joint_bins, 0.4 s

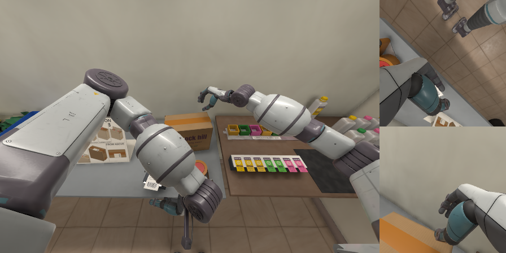R joints 66 47 -60 101 59 -35 39, 768 -81 1074, 15 52 -84, 91 27 33, 40, tips 22 27 153, 34 88 154, 9 88 154. L joints 97 11 -126 138 72 -102 38, 265 130 957, 18 93 -32, -11 34 93, 11, tips 22 -36 153, 24 -80 154, 8 -54 93. Torso joints 552. Base. Head 0 46. Camera 132 0 1533, 70 0 -72, 0 -100 0

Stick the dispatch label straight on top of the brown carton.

128 128 128 128 128 128 128 87 128 128 128 128 128 128 128 128 128 120 107 101 97 120 127 83 23 128 128 128 128 128 128 128 128 128 129 128 128 128 128 128
